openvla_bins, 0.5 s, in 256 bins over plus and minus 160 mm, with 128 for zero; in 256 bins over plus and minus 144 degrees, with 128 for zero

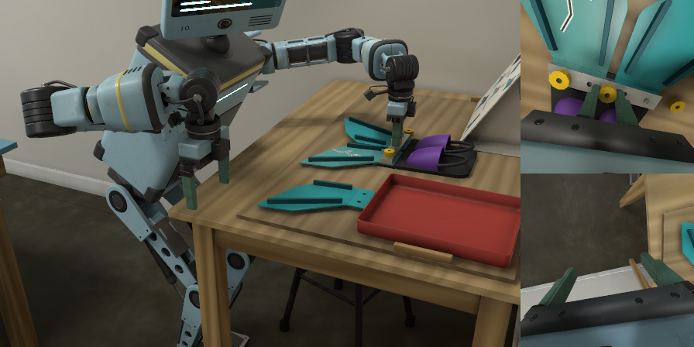R -104 33 1145, 3 90 44, 47 -40 79, 110. L 390 -97 1630, 4 90 44, 38 -42 82, 28. Base. Camera 703, -3 -90 -44

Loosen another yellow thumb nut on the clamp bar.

128 128 128 128 128 128 255 128 128 128 126 79 104 0 128 128 128
